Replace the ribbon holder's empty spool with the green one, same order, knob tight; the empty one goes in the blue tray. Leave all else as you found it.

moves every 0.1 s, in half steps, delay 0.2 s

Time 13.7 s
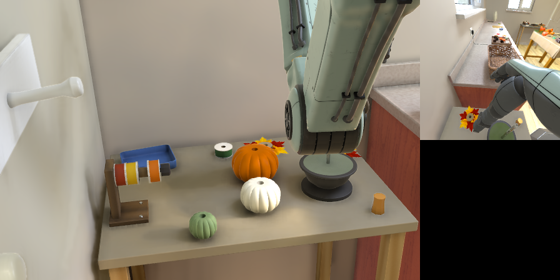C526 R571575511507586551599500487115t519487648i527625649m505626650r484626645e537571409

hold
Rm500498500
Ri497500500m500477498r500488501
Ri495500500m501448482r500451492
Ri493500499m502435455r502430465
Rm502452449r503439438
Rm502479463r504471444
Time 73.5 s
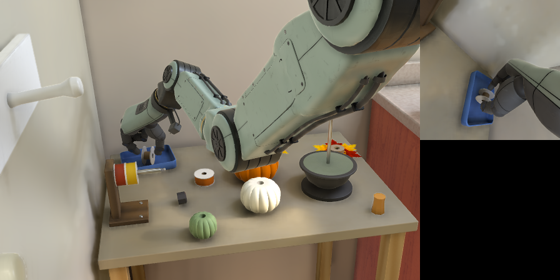C526 R451641527504591540401499513021t520528649i520584651m508552587r487548579e510585425

R511466489502506501500
R524462492504512500500t500497499i500503499
R539464498508518497500t500493499i500507499
R554476503510522495500t500490500i500510500
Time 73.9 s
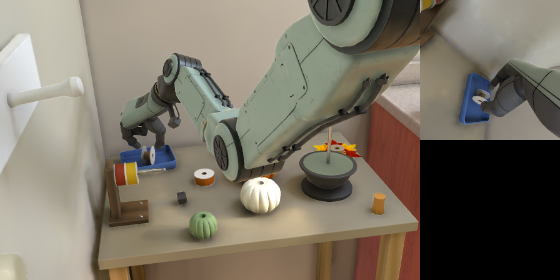C526 R453634525505591541401499516021t520528649i520584651m508552589r487548579e511588422

R567490510513526494500t500491500i500509500
R576506514514530492500
R580514515514530492500t500498500
R580520515515530493500i499500500
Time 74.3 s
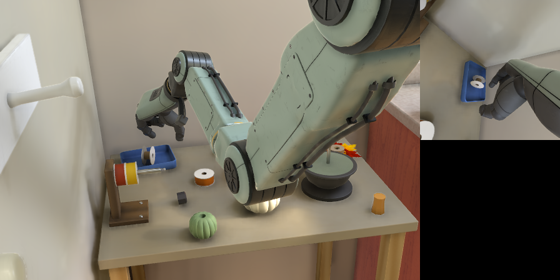C526 R466630527516587547406500533036t520518649i520594650m508553589r487548579e515595416

R578524515515528493500
R572526512512526492500
R562522511511522493500
R544516508508516495500
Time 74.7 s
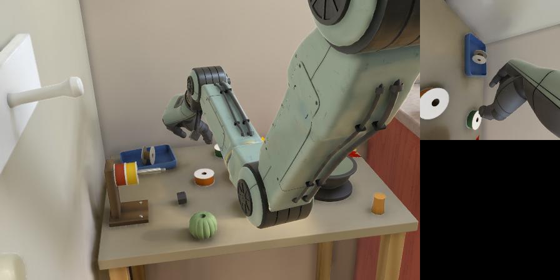C526 R485635530531581550415500553038t520517649i519595650m508553589r487548579e520601409

R526510504506510496500
R512504502
R504502500501502498500
hold
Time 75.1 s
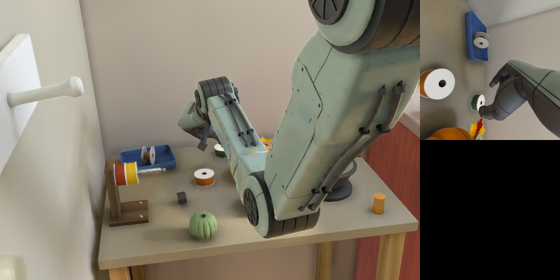C526 R494637531539577551421499562038t520517649i519595650m508553589r487548579e522603405

hold
R501504503
R506510507
R510516512
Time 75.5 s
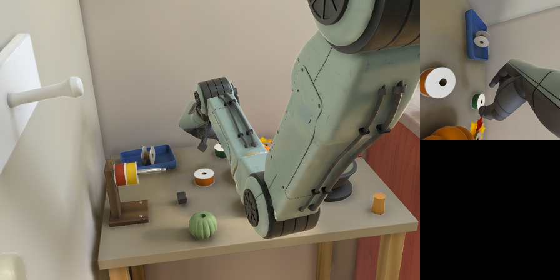C526 R494638532540577550422500562038t520517649i519595650m508553589r487548579e522603405

R513522516
R516528519
R518530520
R516528519
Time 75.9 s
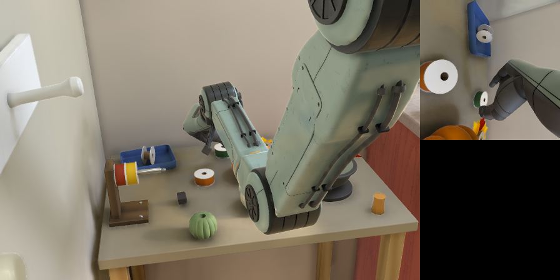C526 R497642534540577550422500562038t520517649i519595650m508553589r487548579e522603407

R513524516t500502500i500498500
R509516510t500505500i500495500
R504510506
Rt500504500i500495500
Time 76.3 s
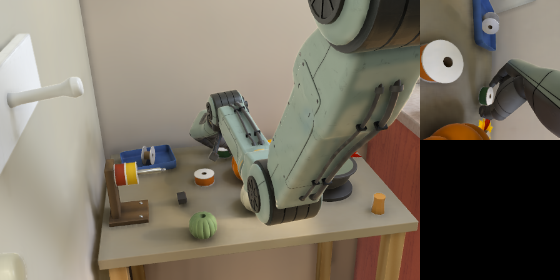C526 R500648538540577550422500562035t520519649i519593650m508553589r487548579e523601410

Rt500504500i500495500
Ri500495500
Rt500504500i500495500
R500500500t500502499
Rt500508499i501491499m500500497r500500497
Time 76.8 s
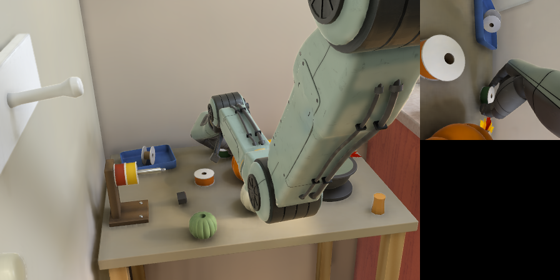C526 R500649539540577550422500562028t520523649i519588650m508552589r487548579e523600410

Rt501513498i502486497m500500496r500500496
hold
Rt501515498i502485497m500500496r500500497
R500492500t501516497m500500496r500500497
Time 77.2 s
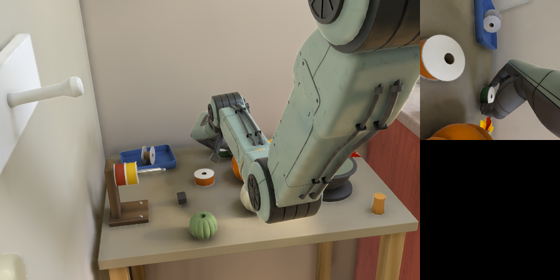C526 R500649539540577551422500562027t520524648i519587650m508553587r487548577e523600410

R500484500m500500496r500500497
R497474497499500504500m500500496r500501497
R494466493495502507500m500500496r500501497
R486462491493504512500
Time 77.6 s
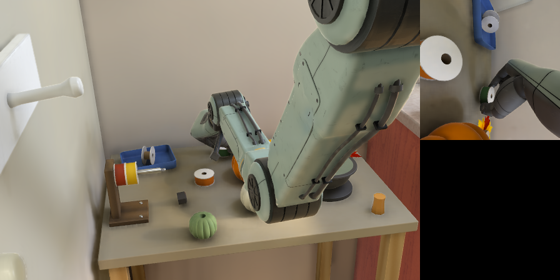C526 R500647539540577551422500562026t520525649i519586650m508553582r487548573e524600410

R480464486491506518500t501515498m500501497r500501497
R477472476489508524500
R475478469487510529500
R477482466486510531500t501515497m500501499r500502499
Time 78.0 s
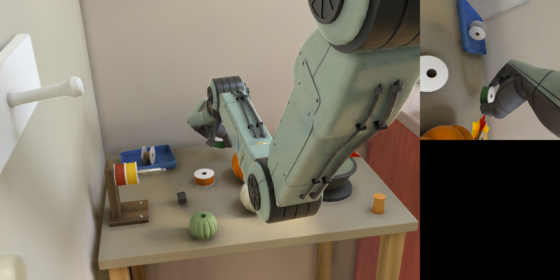C526 R497639536534582546424495565026t520525649i519586650m508553578r487550570e524600410

R479484464488508532500
R483488459487508534500
R486488458485508533500
R488488457486508531500
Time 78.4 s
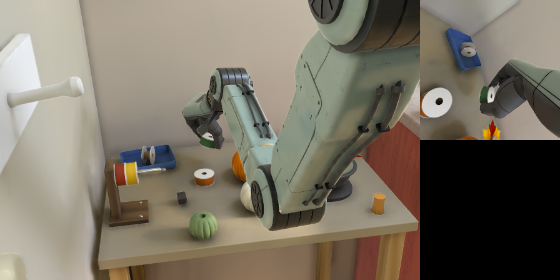C526 R491635528516592536431485570027t520525649i519586650m508554576r487552568e525603407

R489490455486510531500
R490490453485510533500
R490490453487508534500
R492492452488508532500
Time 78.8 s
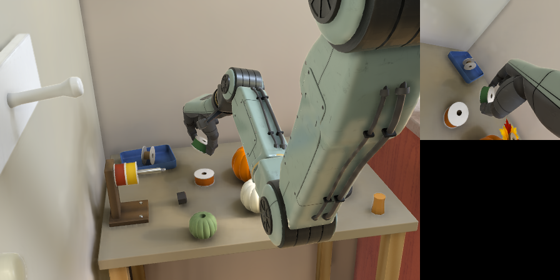C526 R487633518495596526441476577027t520525649i519586650m508554576r487552568e528606401

R493492450486508531500
R493492450486508531500
R493494450487508534500
R492494448487508534500
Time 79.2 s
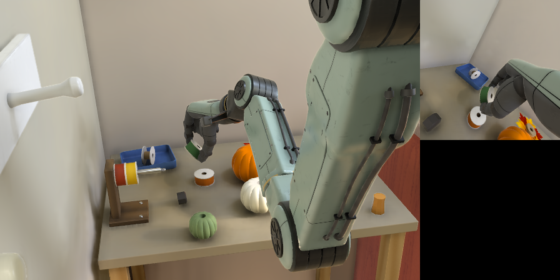C526 R484631507472594518453470583027t520525649i519586650m508554576r487552568e531610392

R492494448486508531500
R493494450486508531500
R494496448485508533500
R495496447487508534500
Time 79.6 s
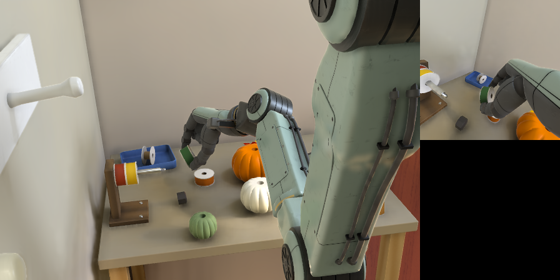C526 R481629494448585511468469590027t520525649i519586650m508554576r487552568e534615379

R494494448488508532500
R492496452488506527500
R493498461489506524500
R495500473493504519500
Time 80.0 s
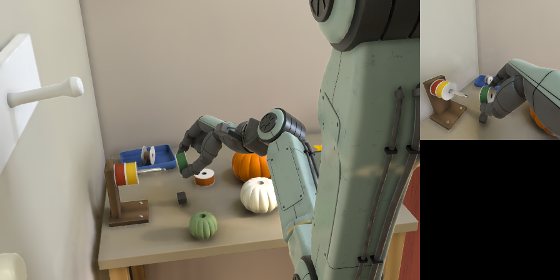C526 R479627484431572508480471594027t520525649i519586650m508554576r487552568e535617369

R498498482496502511500
R499498491498500506500
R499500497
hold
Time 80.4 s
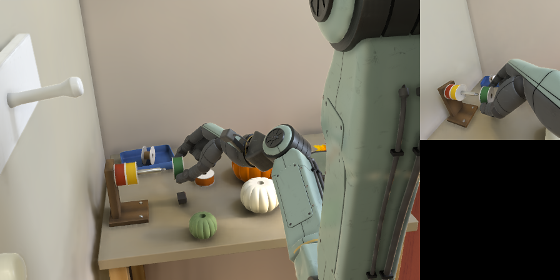C526 R478626477422563507487474596027t520525649i519586650m508554576r487552568e536618361

hold
R497500501
R494500500
R487500499
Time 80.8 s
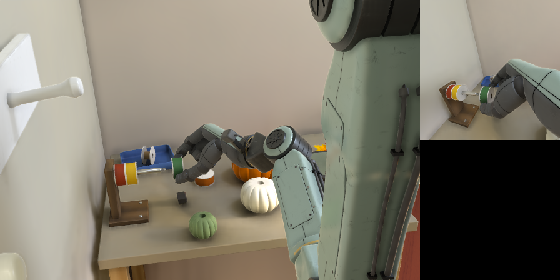C526 R478626477422562506487474596027t520525649i519586650m508554576r487552568e536618361

R482500497
R475500497
R472500496
R470500495501500498500
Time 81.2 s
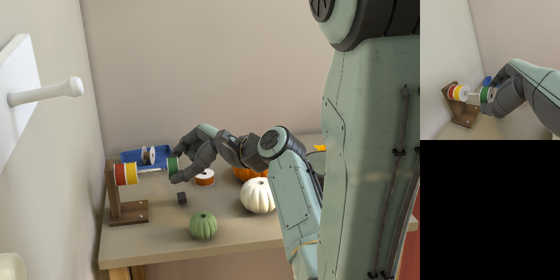C526 R474626476422562506487474596027t520525649i519586650m508554576r487552568e536618361

R470500495
R474500496500500500500
R479500499t500511498i502488498
R485500499t500504499i501496499
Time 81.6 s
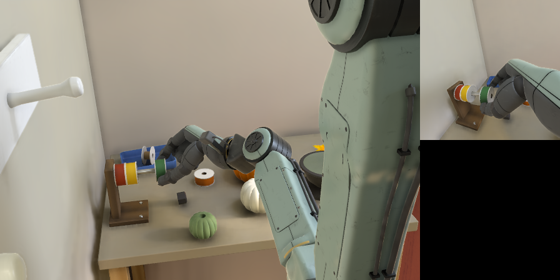C526 R468626475422563506487474596027t520525649i519586650m508554576r487552568e535618361

R492500499t500499500i500501500
hold
Ri500501500
R500500500t500499500i500501500
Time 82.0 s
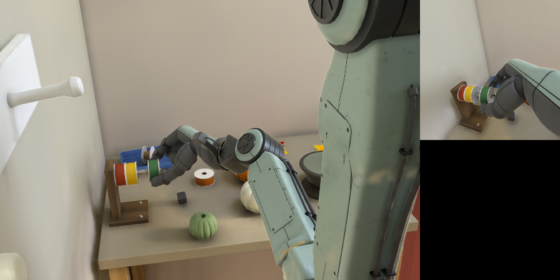C526 R465626475422562506487474596029t520523649i520588650m508554576r487552568e535618362

Rt500497500i500503500
Rt500494500i500507500m500499504r500499503
Ri500505500m500498508r500499506
Rt500498500m500498509r500499506
Rm500499508r500499506
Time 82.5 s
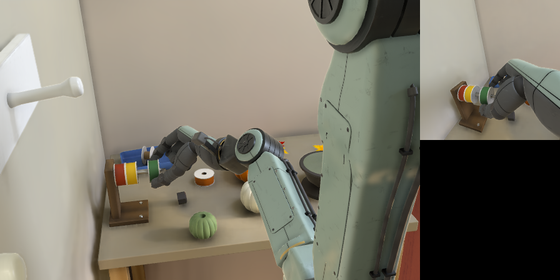C526 R465626475422562506487474596036t520519649i519593650m508554578r487551569e535618362

Rm500500506r500498505
R500498500r500498505
R504494500
R513490499m500500501
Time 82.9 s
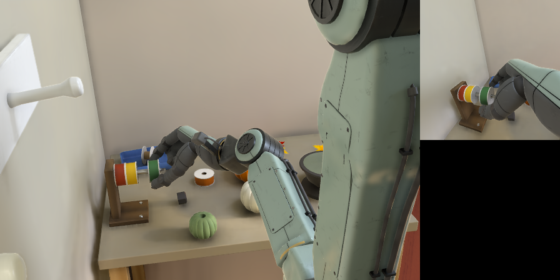C526 R465626475422562506487474596036t520518649i519594650m508552588r487549577e535618362

R522484498
R529480498500498496500t500499500i500501500
R531480503502498490500
R529484509504498484500
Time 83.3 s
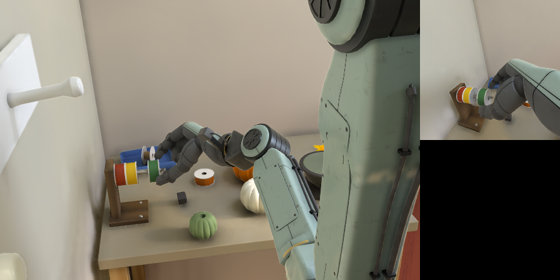C526 R470623475423563506486474596036t520518649i519594650m508552589r487549579e536618361

R521494512507498477500
R514502514509496471500
R509506516508494467500
R506508519509496465500
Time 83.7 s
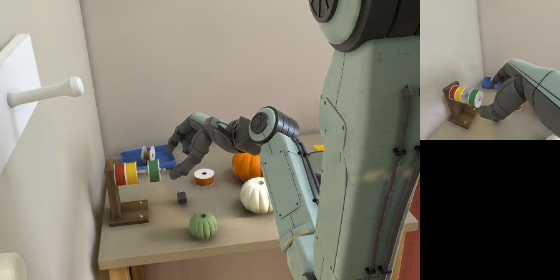C526 R475622477432573508481473594037t520517649i519595650m508552589r487549579e535617364

R503508520509496465500
R502510518509496465500
R502512518509496465500
R501512520509496465500
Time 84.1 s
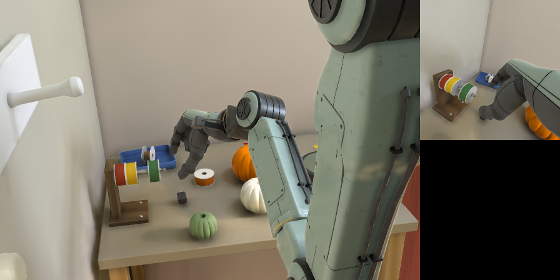C526 R477624481453588511471473592037t520517649i519595650m508552589r487549579e534617370

R499510521508496467500
R499512519508496467500
R499512519509496465500
R499514519509496465500
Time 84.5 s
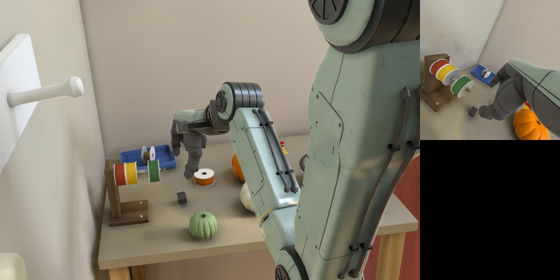C526 R478627486477596516461476589037t520517649i519595650m508552589r487549579e531615376

R499514519511496466500
R497514518510496467500
R497514520508496467500
R497516518509496465500
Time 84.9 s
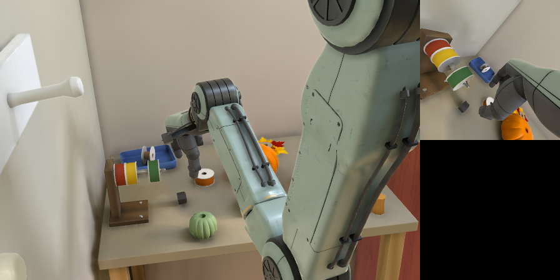C526 R479631490502597522453482586037t520517649i519595650m508552589r487549579e527614380

R497516518509496465500
R497516518510496467500
R498518516510496467500
R497518514508496467500
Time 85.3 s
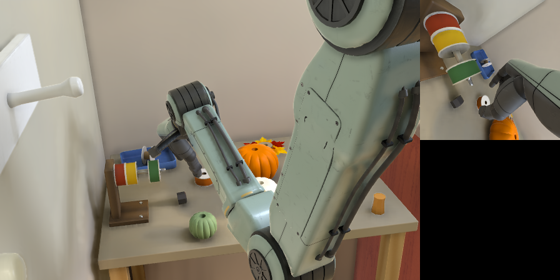C526 R480634495527592529446490584037t520517649i519595650m508552589r487549579e522613384

R497514514509496469500
R498514512507498475500
R499510508504498482500
R499506504504498489500
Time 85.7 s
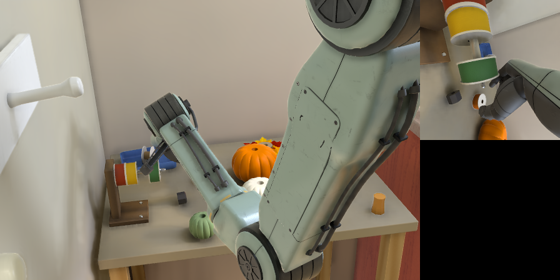C526 R480637498547581535442498582037t520517649i519595650m508552589r487549579e518611385

hold
R500502500501500498500
hold
hold
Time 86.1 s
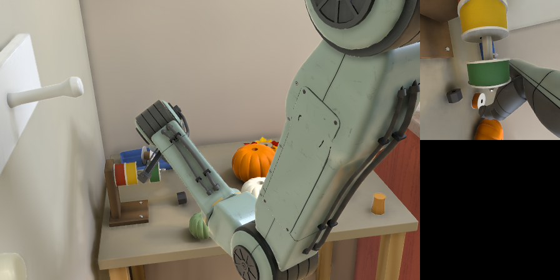C526 R480638499552577537442500581037t520517649i519595650m508552589r487549579e517611385

R504504501
R507508505
R512516507
R515522510
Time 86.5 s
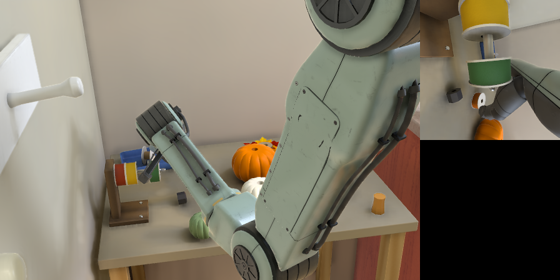C526 R481639500552576537442500581037t520517649i519595650m508552589r487549579e517611386

R518526513
R520528514
R518528513
R517524511t500502500i500498500
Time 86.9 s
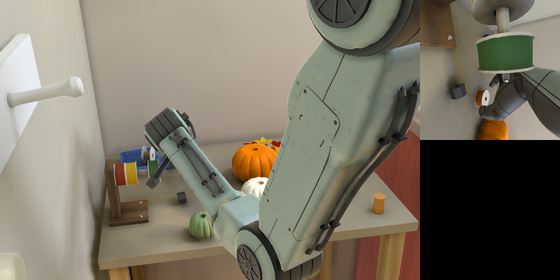C526 R484644502553576537442500581037t520517649i519595650m508552589r487549579e518611386

R510516508t500505500i500495500
R505510504i500495500
R504504501t500504500i500495500
R502500501t500504500i500494500
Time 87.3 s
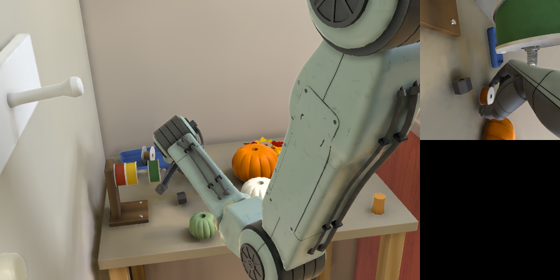C526 R487649505552576537442500581032t520521649i520591650m508552589r487549579e519611386

Rt500504500i500494500
Rt500504500i500494500
Rt500502499i500496499
Rt500508498i501492498m500500497r500500498
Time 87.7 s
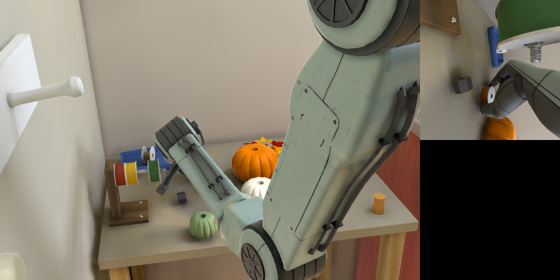C526 R488649505552576537442500581028t519523649i520587650m508552589r487549579e520611386

Rt501513498i502487497m500500496r500500496
Rt501514498
Rt501515498i502486498m500500496r500500496
R500492500i502486497m500500496r500500497
R500484500m500500496r500500497
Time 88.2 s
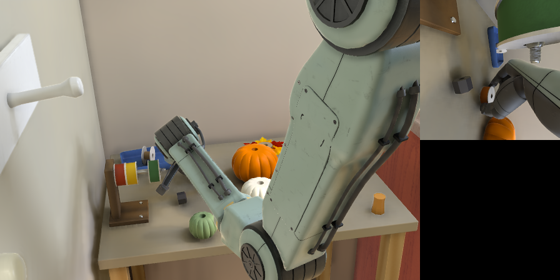C526 R488649505552576537442500581026t520524648i520586650m508552586r487549576e519611386

R501472498499500504500m500500496r500501497
R500464494497502507500
R499460491496502516500m500500496r500501497
R499464487495502524500
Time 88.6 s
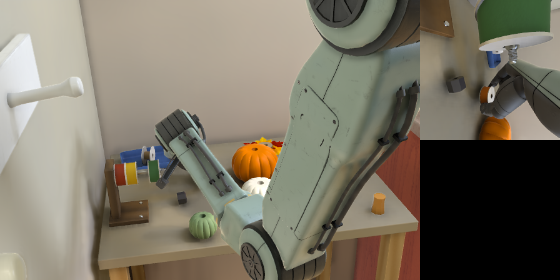C526 R488644504551578537442499581026t520524649i520585650m508552580r487549572e520611386

R500470483493504529500m500501497r500501497
R501476481490504533500
R501482481489504534500
R501484481490506537500m500501499r500501499
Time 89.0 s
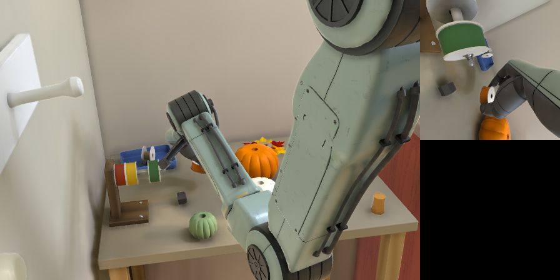C526 R487637501536588532445492583026t520524649i520585650m508553577r487550569e522612385

R499484480490506537500
R500486478490504537500
R501488479490504537500
R501490479490504537500
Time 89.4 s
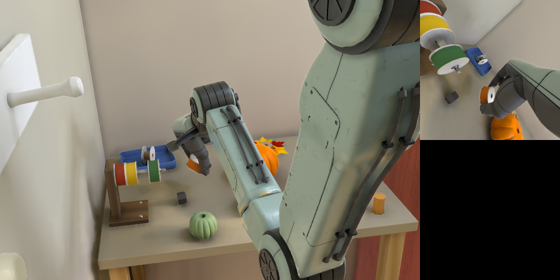C526 R485634496511596525451483586026t520524649i520585650m508554575r487551567e526613383

R500492478491504535500
R499490480491504535500
R500492478490504537500
R500492478490504537500
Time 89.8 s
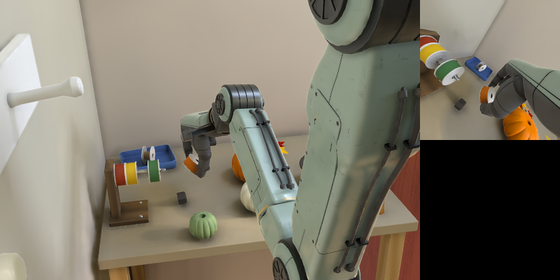C526 R484631491484597518459477588026t520524649i520585650m508554575r487551567e530615379

R498494478490504537500
R497494480490504537500
R498494478491504535500
R496494477491504535500
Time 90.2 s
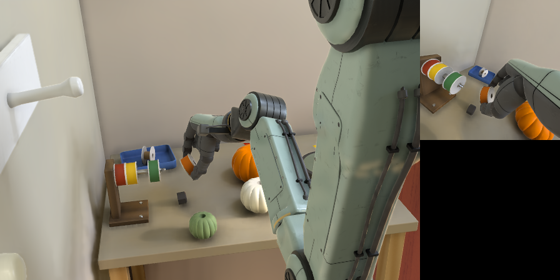C526 R483629486458590513469473591026t520524649i520585650m508554575r487551567e533616374

R492496476490504537500
R491494478490504537500
R491496479490502533500
R492496482492502527500
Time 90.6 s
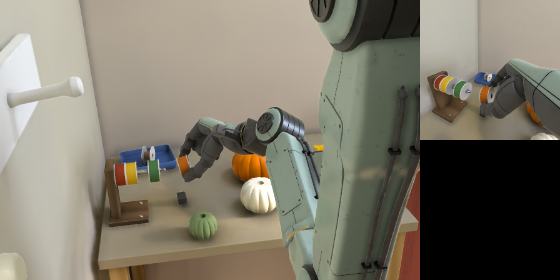C526 R480627480435576509480472594026t520524649i520585650m508554575r487551567e535617367

R492498486495502519500
R495500492498502512500
hold
R499500497499500502500
